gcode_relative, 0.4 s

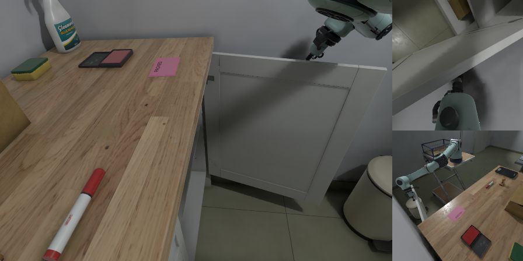R 397 -765 839, 50 -3 -87, 82 -32 48, 40. Camera 620 -4 1199, 15 -75 -65, -99 -14 -8

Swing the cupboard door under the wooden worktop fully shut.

G91 G1 X24.0 Y65.8 Z-1.0
